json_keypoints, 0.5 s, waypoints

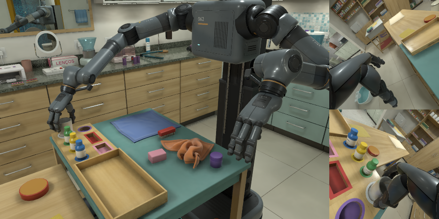R 727 -276 74, 2 -3 -100, 92 40 0, 65, tips 17 3 124, 27 85 125, 6 85 125, -13 41 58. L 459 436 204, 1 -1 -100, -99 -12 0, 96, tips 17 13 122, 29 -106 123, 6 -107 125, -18 -107 121. Base. Camera 969 755 544, -56 -73 -39, -79 61 -2
{"right": {"points": [724.7, -272.1, 194.1, 687.7, -292.7, 74.1, 765.6, -258.5, 74.3], "thumb": [17.2, 3.2, 123.7], "index": [27.0, 84.6, 125.0], "middle": [5.6, 84.9, 125.1], "ring": [-13.4, 41.4, 58.2]}, "left": {"points": [458.2, 437.1, 323.7, 401.2, 428.9, 203.5, 516.4, 442.9, 204.0], "thumb": [17.0, 12.7, 122.0], "index": [29.1, -106.0, 123.5], "middle": [5.6, -106.9, 124.6], "ring": [-18.0, -107.0, 121.0]}, "base": [0.0, 0.0, 0.000]}

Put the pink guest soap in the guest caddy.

{"right": {"points": [724.5, -271.9, 197.4, 685.7, -293.3, 77.4, 767.1, -257.6, 77.6], "thumb": [17.2, 3.5, 123.7], "index": [27.4, 89.5, 124.8], "middle": [5.6, 89.4, 125.0], "ring": [-13.3, 40.0, 65.6]}, "left": {"points": [458.5, 437.1, 324.1, 401.1, 428.6, 204.1, 516.4, 442.0, 204.1]}, "base": [-0.1, 0.0, -0.001]}
